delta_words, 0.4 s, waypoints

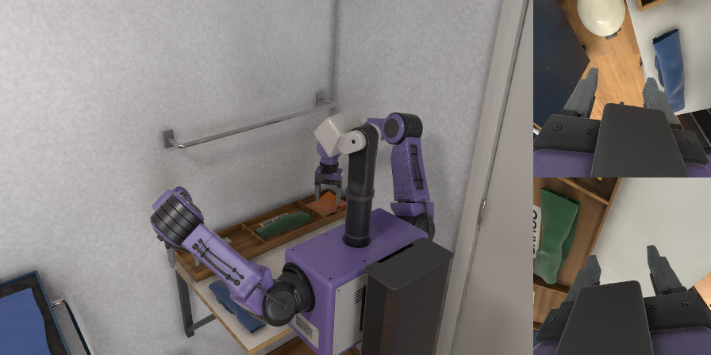R 204 848 1485, 0 100 1, 95 0 -30, 66. L -276 849 1124, 1 100 0, 100 -1 9, 64. Base. Camera 1001, -1 45 89, 100 3 0

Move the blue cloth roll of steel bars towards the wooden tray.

R right 10 up 1 near 3 ccw 2 L left 1 away 1 B500500500
